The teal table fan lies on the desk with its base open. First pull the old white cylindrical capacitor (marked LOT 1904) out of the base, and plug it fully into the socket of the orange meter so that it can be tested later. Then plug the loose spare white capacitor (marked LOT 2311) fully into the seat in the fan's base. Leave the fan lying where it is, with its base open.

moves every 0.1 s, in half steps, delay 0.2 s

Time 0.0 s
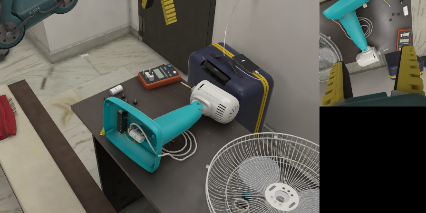C544 R498649502500600500441500581092e434614470

hold
R495506495505504497500
R490514485512510495500
R481526470519516491500
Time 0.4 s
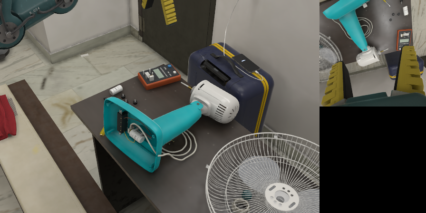C544 R497649502501600501442499582092e433615469

R476538460525522486500
R466550451529528485460
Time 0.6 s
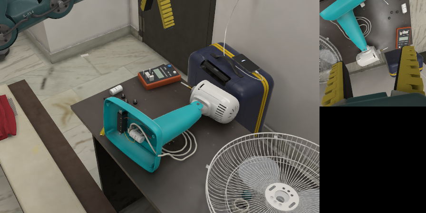C544 R496652499504600508447495585092e429619464

R463554446533530484460
R462558442536532483460
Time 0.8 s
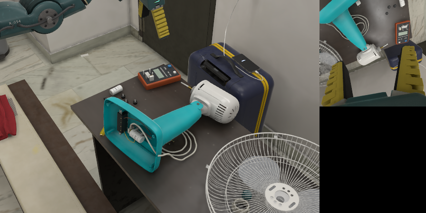C544 R492657494511598518455489589086e420626457

R461564439536534483463
R459570437538536483500
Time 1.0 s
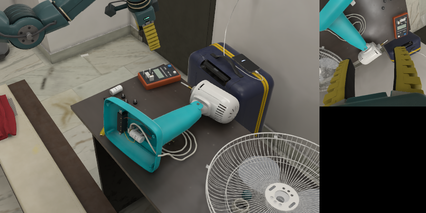C544 R488664487520594529465479591061e408630448

R457572437540538484500
R457574438540538484500
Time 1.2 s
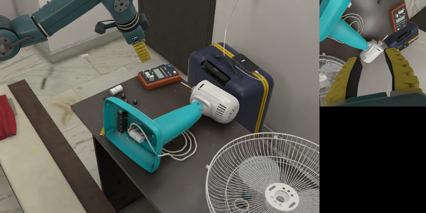C544 R484671480530587538476468592038e394632441

R462574442540538484500
R462576442540538484500
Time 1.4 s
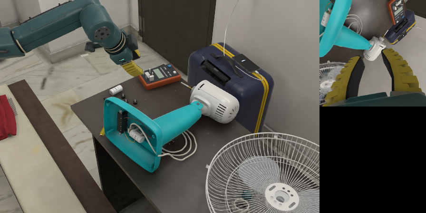C544 R479679474541579546487455588038e381638439

R461580444539536486500
R463584446539536488500
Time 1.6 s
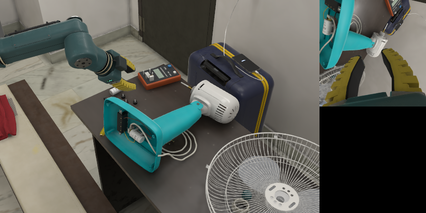C544 R475687467552569551496443582038e370639442

R470582450539536488500
R471580453538534490500
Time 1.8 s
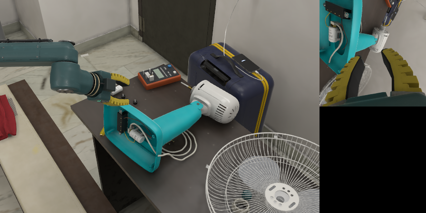C544 R471696461562559552504431572038e366640453

R475580456540532490500
R476584460541530488500
